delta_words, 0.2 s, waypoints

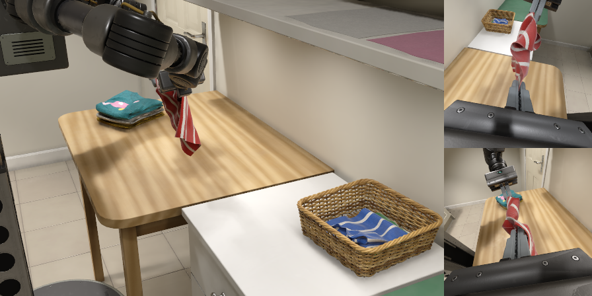R -134 399 1323, -24 46 86, 94 -11 32, 2. L -205 434 1482, 42 63 -65, -88 11 -46, 2. Camera 691, -1 40 91, 100 2 0

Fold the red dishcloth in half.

R near 1 tipaway 0 close 2 L left 1 tipaway 0 close 2
